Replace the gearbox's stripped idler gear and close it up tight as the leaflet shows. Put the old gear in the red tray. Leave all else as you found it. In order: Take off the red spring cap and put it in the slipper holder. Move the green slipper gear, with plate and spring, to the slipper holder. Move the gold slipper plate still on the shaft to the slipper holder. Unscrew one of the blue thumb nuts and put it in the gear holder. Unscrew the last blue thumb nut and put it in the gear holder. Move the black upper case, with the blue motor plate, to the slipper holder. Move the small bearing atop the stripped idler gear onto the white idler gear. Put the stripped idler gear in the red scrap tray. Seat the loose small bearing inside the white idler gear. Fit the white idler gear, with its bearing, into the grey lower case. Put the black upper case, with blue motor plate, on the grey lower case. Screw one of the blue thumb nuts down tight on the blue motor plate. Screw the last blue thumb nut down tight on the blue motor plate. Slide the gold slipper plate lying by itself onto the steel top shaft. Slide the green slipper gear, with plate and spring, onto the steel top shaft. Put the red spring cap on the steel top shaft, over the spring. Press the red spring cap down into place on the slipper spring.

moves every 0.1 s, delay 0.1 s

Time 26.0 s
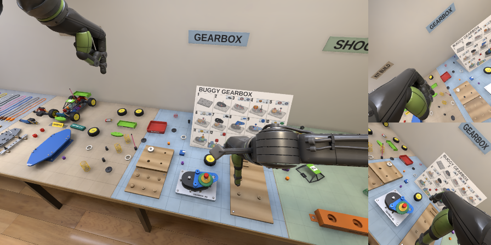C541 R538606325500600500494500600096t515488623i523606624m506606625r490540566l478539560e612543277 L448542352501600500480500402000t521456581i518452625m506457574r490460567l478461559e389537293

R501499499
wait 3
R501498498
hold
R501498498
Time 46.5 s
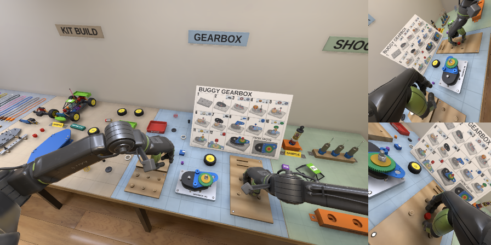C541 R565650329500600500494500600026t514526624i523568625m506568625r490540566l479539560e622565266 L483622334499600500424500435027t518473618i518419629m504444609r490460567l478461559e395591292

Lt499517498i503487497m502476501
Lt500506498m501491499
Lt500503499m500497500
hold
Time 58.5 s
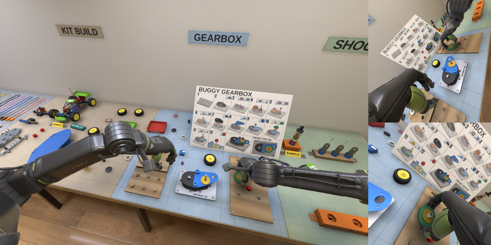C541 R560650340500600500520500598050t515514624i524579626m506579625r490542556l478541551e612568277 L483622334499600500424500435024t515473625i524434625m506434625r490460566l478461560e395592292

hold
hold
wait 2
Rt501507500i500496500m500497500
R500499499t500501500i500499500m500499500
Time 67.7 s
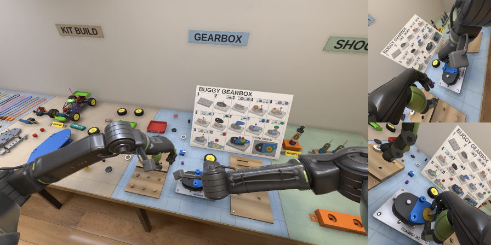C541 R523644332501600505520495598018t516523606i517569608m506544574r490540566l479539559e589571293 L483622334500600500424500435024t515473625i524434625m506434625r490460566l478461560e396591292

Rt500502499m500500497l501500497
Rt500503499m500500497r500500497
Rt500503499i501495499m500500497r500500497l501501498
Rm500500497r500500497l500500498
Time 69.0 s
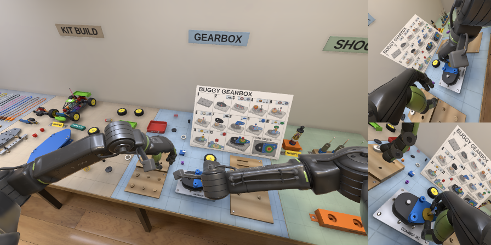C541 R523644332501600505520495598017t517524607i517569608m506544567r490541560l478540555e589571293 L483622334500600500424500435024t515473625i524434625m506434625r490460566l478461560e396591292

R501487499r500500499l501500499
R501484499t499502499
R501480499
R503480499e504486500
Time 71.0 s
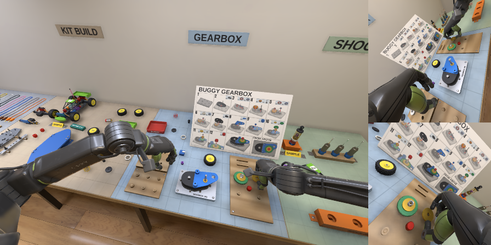C541 R576650337501600505520495598017t517524607i517569608m506544566r490542559l479540554e621566266 L483622334499600500424500435024t515473625i524434625m506434625r490460566l478461560e395591292

R506510499e499505500
R502505499
R500501500
hold
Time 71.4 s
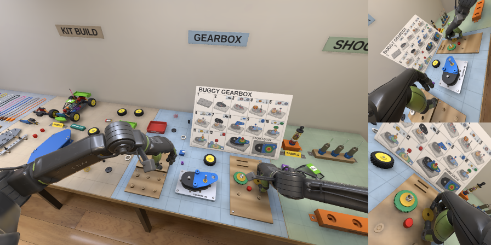C541 R578654337501600505520495598017t517524607i517569608m506544566r490542559l479540554e621567266 L483622334499600500424500435024t515473625i524434625m506434625r490460566l478461560e395592292

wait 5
R499499499
hold
hold
hold
R500500499
R500502499
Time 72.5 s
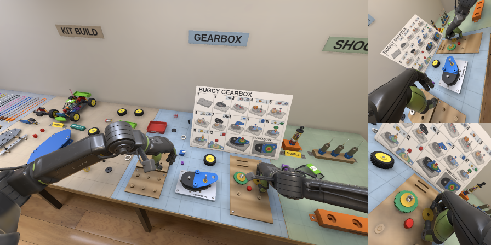C541 R578654337501600505520495598017t517524607i517569608m506544566r490542559l479540554e621567266 L483622334499600500424500435024t515473625i524434625m506434625r490460566l478461560e395592291

R500503499
R499503499
R499503499
R499504499
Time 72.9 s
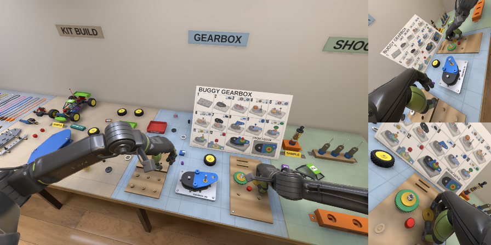C541 R578655337501600505520494598017t516524607i517569608m506544566r490542559l479540554e621568266 L483622334499600500424500435024t515473625i524434625m506434625r490460566l478461560e395592292

R500499499t500503498i501495498
Rt500503499m500501499r500500499l500501499
Rm500501498
Rr500501499
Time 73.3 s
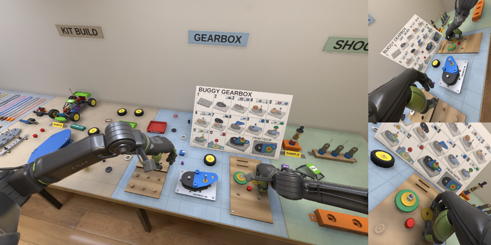C541 R578655337501600505520495598017t516524606i517568607m506544566r490542558l479541553e621568266 L483622334499600500424500435024t515473625i524434625m506434625r490460566l478461560e395592292

hold
Rt500504499i500496500r500501499l500500499
Rt500502500i500498500
Rt500499500i500500499r500499500l500500501
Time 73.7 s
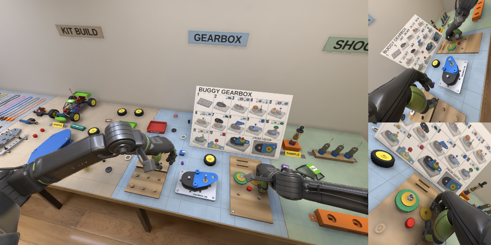C541 R578655337501600505520495598015t516525606i517566608m506545564r490543557l478541552e621568266 L483622334499600500424500435024t515473625i524434625m506434625r490460566l478461560e395592292

R500498499t500496500i500503499l500500501
Rt499494500i499506500m500500501r500499501
Rt499493500i499510500m500499505r500500502l501498503
Ri499508500m500499507r500500502
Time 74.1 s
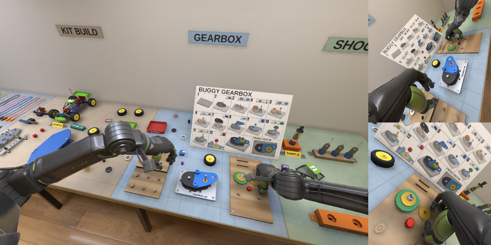C541 R578655337501600505520495598021t516521606i517570607m506545565r490542558l478541553e621568266 L483622334499600500424500435024t515473625i524434625m506434625r490460566l478461560e395592292

Rt500497500i499505500m500499507r500499506l500500502
Rl500500502
Rm500500503r500499505
Rl500500502
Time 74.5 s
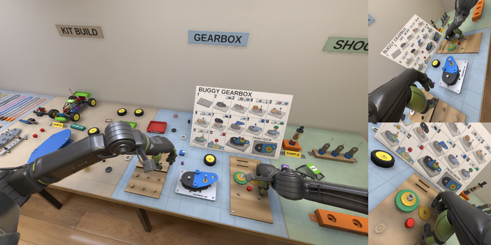C541 R578655337501600505520495598028t516517607i516577607m506543573r490540565l478540557e621568266 L483622334499600500424500435024t515473625i524434625m506434625r490460566l478461560e395592291

Rl500500502
hold
hold
R500493499l501500501 L504500500
R500485499 L509503501
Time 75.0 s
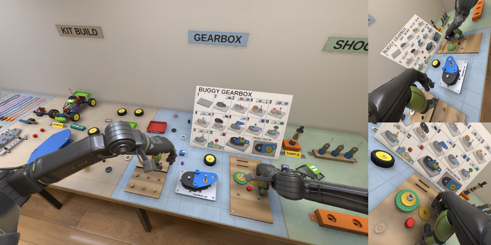C541 R578655337501600505520495598028t516517607i516577607m506543574r490540566l478540559e621568266 L483622334499600500424500435024t515473625i524434625m506434625r490460566l478461560e395592292

R500475498 L518506502
R501467496 L526509504
R503463488499501500500e510478487 L534512505
R505462479497501500500e511476483 L539514506
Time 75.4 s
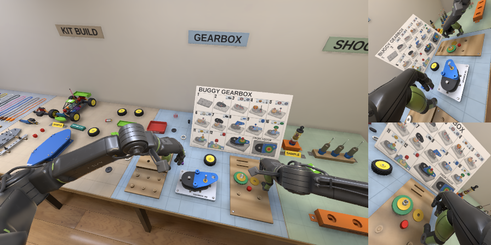C541 R578641335501600505521495598028t516517607i516577607m506543574r490540566l479540559e624561262 L494627336499600500424499435024t515473625i524434625m506434625r490460566l478461560e406597297

R505466476497500500500l500499500 L538514506500500499500
R504473478497500500500 L534513505
R503480485 L527509504
R501488491498500500500 L521507503e519502508
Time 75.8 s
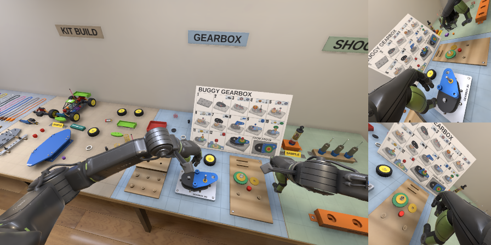C541 R580630327501600502521498598028t516517607i516577607m506543574r490540566l479539559e628555255 L508632339500600500424500435024t515473625i524433625m506434625r490460566l478461560e416602301

R500494495 L514505502e511497507
L508503501e505495506
hold
hold
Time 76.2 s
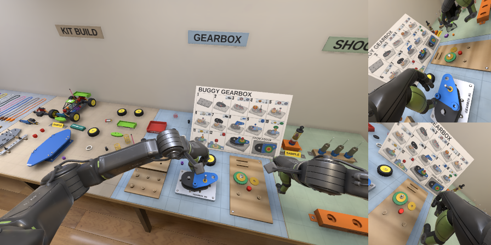C541 R580628325501600500521500598028t516517607i516577607m506543574r490540566l479539559e629554252 L513634340500600500424500435024t515473625i524433625m506434625r490460566l478461560e422601304

hold
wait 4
L498499500
hold
hold
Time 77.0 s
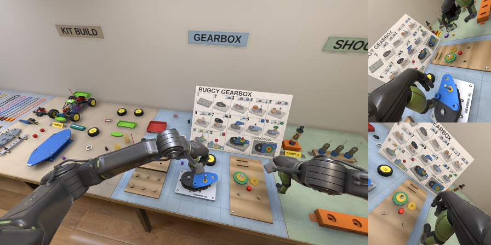C541 R580628325501600500521500598028t516517607i516577607m506543574r490540566l479539559e629554253 L513634340500600500424500435024t515473625i524433625m506434625r490460566l478461560e422601304

hold
L499504498
L498509497
L498513496
L498514496
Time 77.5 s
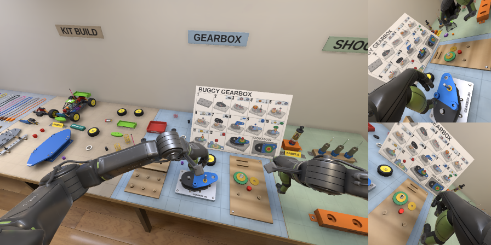C541 R580628325501600500521500598028t516517607i516577607m506543574r490540566l479539559e629554253 L513637339500600500424500435024t515473625i524433625m506434625r490460566l478461560e421602303

L499511498
L499508499
L499504499
hold
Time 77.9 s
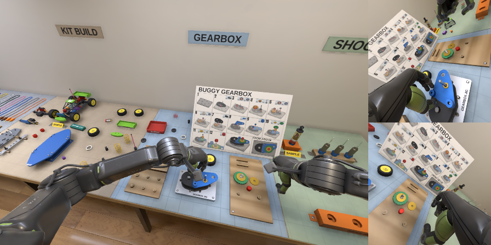C541 R580628325501600500521500598028t516517607i516577607m506543574r490540566l479539559e629554253 L513641339500600500424500435024t515473625i524433625m506434625r490460566l478461560e421604302

hold
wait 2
L500499499t500494499i500504500m500504500
L501499499500499500500
Lt500495500i500504500m500504500
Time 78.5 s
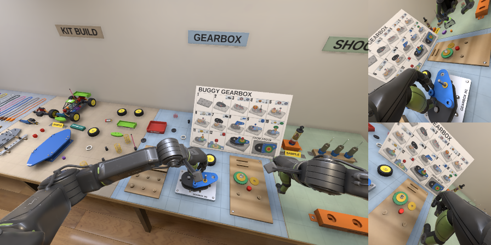C541 R580628325501600500521500598028t516517607i516577607m506543574r490540566l479539559e629554253 L513642339500600500424500435017t515469624i524436625m506437625r490460566l478461560e421604302

L500499499500499500500t500497500i500504500m500504500
L499499499500498500500t500500499i500501500m500501500
L499499499500496499500t500495498i500502499m500502499r500500498l501500498
L499499499500488499500t501493498m500503498r500500497
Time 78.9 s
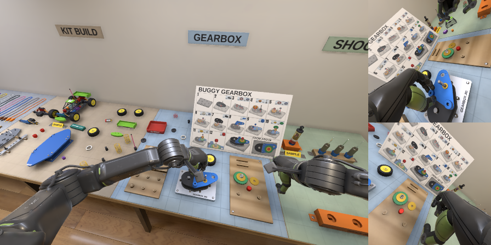C541 R580628325501600500521500598028t516517607i516577607m506543574r490540566l479539559e629554253 L513642339500600500427500432013t515466623i524439625m506438625r490460566l479461559e421604301

L500499499499477500500t500496499m500502499r500500497l501500497
L501500499499465500500t500495499i499502500m500504499r500500497
L501500498499456500500t501493498i499503499m500505498r500500497l501500497e530506505
L501500498499450500500t502491497i499504499m500505498r500500497e533488520
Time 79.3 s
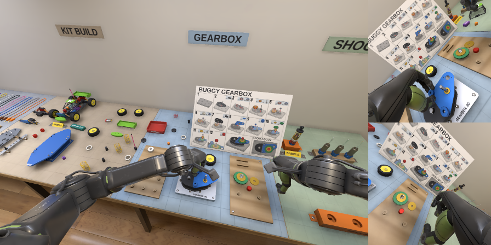C541 R580628325501600500521500598028t516517607i516577607m506543574r490540566l479539559e629554253 L513642339501600499458499409010t514465623i523440625m506438625r490460563l479461557e427608300

L501500499499448500500t503490496i499505498m500507497r500500497l500499498e539479525
L501501500499447500500t503488496m500508497r500500497l500500498e545479522
L501501500499446501500i499505498l500500498e548478519
L502501499499450501500r500499498l500499498e545464523
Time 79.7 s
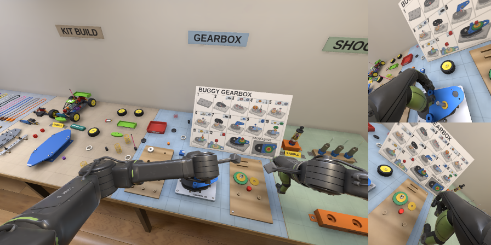C541 R580629325501600500521500598028t516517607i516577607m506543574r490540566l479539559e629554253 L514642339501600500542500409009t514464623i523441624m507439624r490460559l479461553e447600311

L501501499499454500500e539452524
L500500500499458500500m499508497r500499499e534454518
L500500499498464500500e529468509
L500500499498472500500t504489497r499499499l500499499e521482503
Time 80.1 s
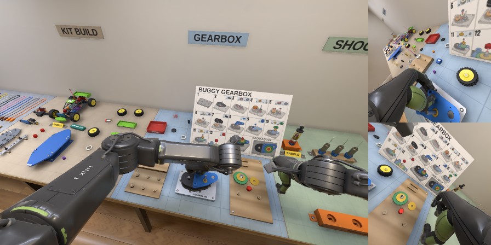C541 R580628325501600500521500598028t516517607i516577607m506543574r490540566l479539559e629554253 L514641339500600501584501445009t514463623i523440624m506438625r490459557l479460552e458585317

L499500499499484500500
hold
Lt502489496i499506498r500498499
L500501499
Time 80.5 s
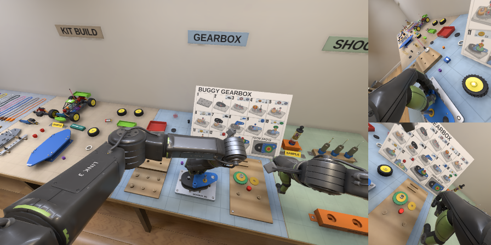C541 R580628325501600500521500598028t516517607i516577607m506543574r490540566l479539559e629554253 L513641339499600501593501463009t516463623i523440624m506439624r490458556l478459551e464581318

hold
hold
L499501498499489499500e506495500
L498501498499475499500e513490500
L498501499499461499500e518491498
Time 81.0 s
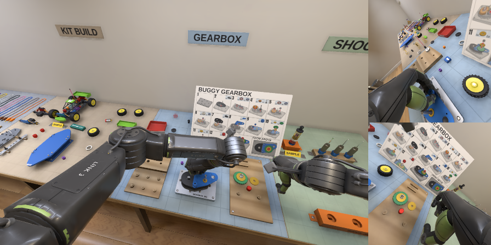C541 R580628325501600500521500598028t516517607i516577607m506543574r490540566l479539559e629554253 L514641339500600501596500474008t516463623i523440624m506439624r490457556l478459551e466579318

L498501499499450499500e521493497
L498501499498445499500
L498501499498444499500e512499496
L497501498499443499500t500489496m500505498
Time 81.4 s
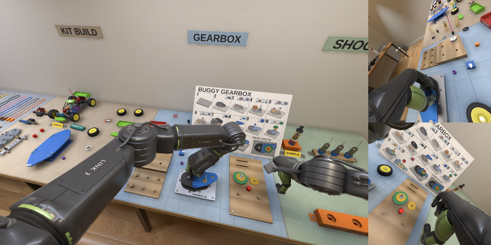C541 R580628325501600500521500598028t516517607i516577607m506543574r490540566l479539559e628554253 L513641340500600501590500544008t516464623i523440624m506440624r490457556l478459551e472577317

L498501498499443499500e494499503
L498501498499444499500
L498500498499445499500
L499500498499455499500
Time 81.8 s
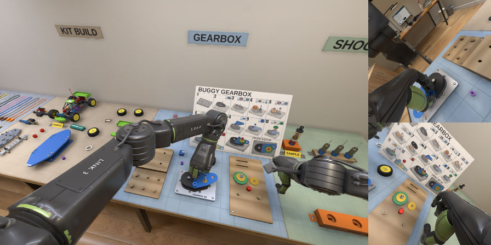C541 R580628325501600500521500598028t516517607i516577607m506543574r490540566l479539559e628554252 L512641340499600501539500592009t516464623i523441624m506441624r490457556l478459551e468577318

L499500498499468499500
L499500498499482498500
hold
L500500498500499499500
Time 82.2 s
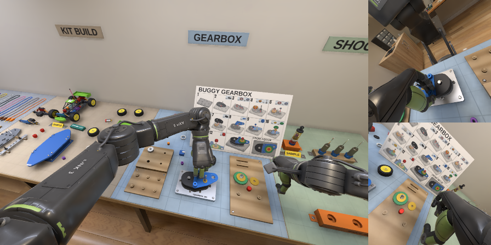C541 R580628325501600500521500598028t516517607i516577607m506543574r490540566l479539559e629554252 L513641339499600500490500600009t515465623i523441624m506440624r490457556l478459551e457580319

Lt501487496i499504499m500504499
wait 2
L501500498t501493498i500502499m500502499
L503500498500503499500t500500499i500500499m500500499
L503500498500513499500t500502500i500498500m500498500
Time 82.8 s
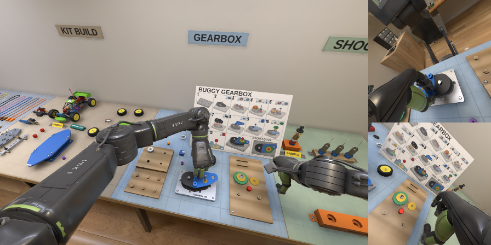C541 R580628325501600500521500598028t516517607i516577607m506543574r490540566l479539559e629554252 L513641339499600500489500599009t515465623i523441624m506440625r490457556l478459551e457580319

L502501499500524500500t499503500i500496500m500496500
L501500499501539500500
L500499499501550500500
L499499499501555500500
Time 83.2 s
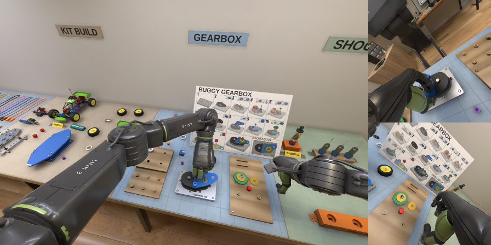C541 R580628325501600500521500598028t516517607i516577607m506543574r490540566l479539559e629554252 L513642339499600500523500597016t515468623i523437624m506437624r490457556l478459551e466578318

L498500499500556500500
L498500499500555500500
L499499498500556500500
L499499498501555500500
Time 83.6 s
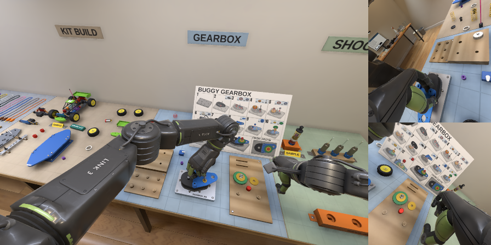C541 R580628325501600500521500598028t516517607i516577607m506543574r490540566l479539559e628554253 L513642339500600500591500541017t515468623i524436624m506437624r490457556l478459551e472573318

L499499497501555500500
L499499497500555500500t500501500
L499499497500555500500i500502500
L498499497501555500500
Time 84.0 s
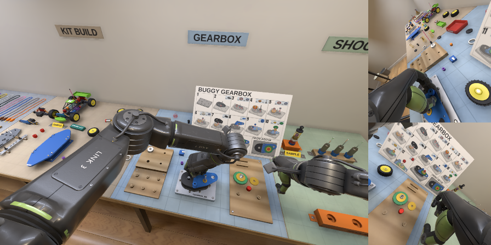C541 R580628325501600500521500598028t516517607i516577607m506543574r490540566l479539559e628554253 L513642339500600500595500470017t515468623i524436624m506436624r490457556l478459551e467567320

L498499497501555500500
L499499497500555500500i499503500
L499499497500555500500e461487504
L499498497500555500500
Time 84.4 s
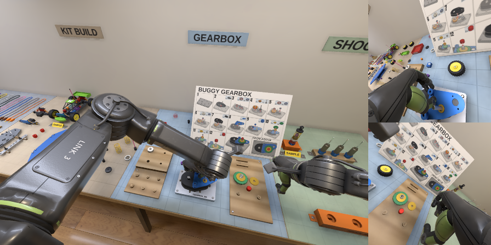C541 R580628325501600500521500598028t516517607i516577607m506543574r490540566l479539559e629554253 L513642339500600500534500406017t515469623i523437625m506436624r490457556l478459551e451557324

L499498497501555499500
L499498498501554499500
L499498498500553499500i500503499e460493495
L500498498500544499500e464505494
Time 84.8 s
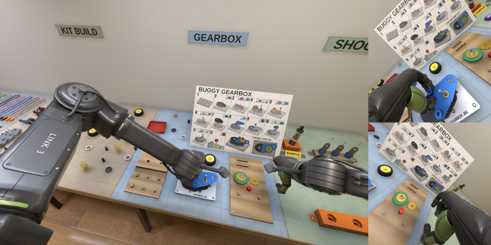C541 R580628325501600500521500598028t516517607i516577607m506543574r490540566l479539559e629554252 L513642339500600500464500407017t515469623i523438625m506435625r490457556l478459551e439552323

L500498499501532498500m500502499e475507495
L500499499500517499500m500503499
Li500499500
Li500498500
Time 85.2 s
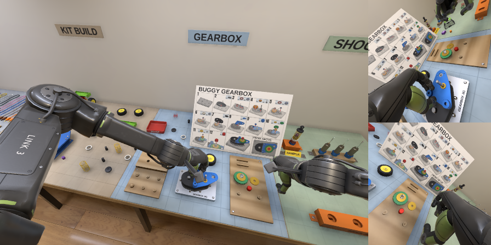C541 R580628325501600500521500598028t516517607i516577607m506543574r490540566l479539559e629554252 L513641338500600500424500435016t515469623i523440624m506435625r490457556l478459551e428552321

hold
Lt500498501i501500502m501499501r500503510l501502509
L498499501m501498501
L498499503500499500500t500498501i500502501
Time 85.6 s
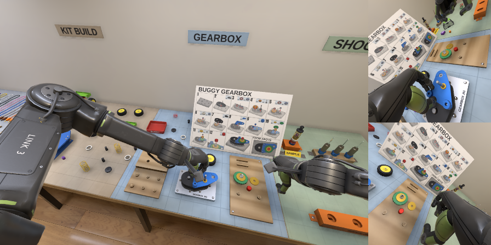C541 R580628325501600500521500598028t516517607i516577607m506543574r490540566l479539559e629554252 L513642339500600500424500435017t515469624i523438625m506436625r490458558l479460553e428552321

Lt500498500m500502500
L499499501500497500500t500493498i499504499m500506499r500500499l500500499
L499499500500487500500t500499500i500501500m500505500r500500501l500501500
L500499499500476500500t500499500i500501500m499500500r500500501
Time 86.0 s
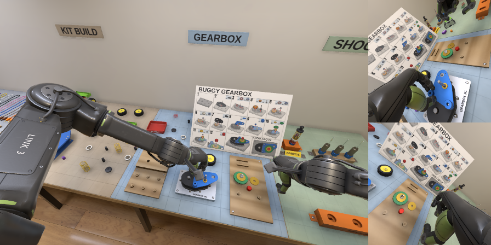C541 R580628325501600500521500598028t516517607i516577607m506543574r490540566l479539559e629554252 L513642340500600499425499434012t515466624i523441625m506437625r490460566l479461560e429552321

L500500499500462500500t501492498i500504499m500502499r500500499l500500499
L500500499500451500500t502485495i499507497m500505497r500500497l501500497
L500500500500446500500t502483494i499507497m500506497
L500500500499444501500i498507497m499507497r500500497l501499497
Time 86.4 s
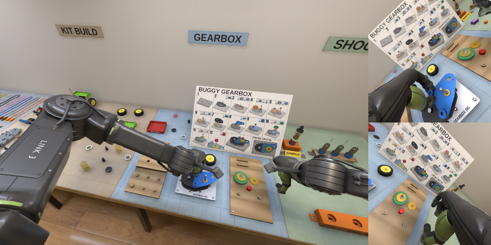C541 R580628325501600500521500598028t516517607i516577607m506543574r490540566l479539559e629554253 L513641339501600500469500405010t515465624i524442625m506438625r490460565l479461558e434561322

L499500501499444501500r500500497
L499500500500444501500r500500497l500500498
L498500500500444501500t503484495i499507498m500506498r500500497l500500498
L498500500499445501500e539509493
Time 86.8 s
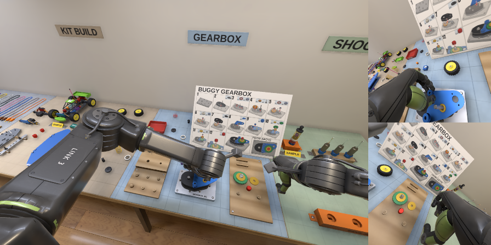C541 R580628325501600500521500598028t516517607i516577607m506543574r490540566l479539559e628554253 L513641340501600500548500412008t515464624i523443624m505439624r490460561l479460555e452570323

L498501499499445500500r500499497l500499498e539490495
L498501499499445500500e537488495
L499500499499445500500t501486495l500499498
L499500499499445500500t501487496i498507498m500505498r500499499
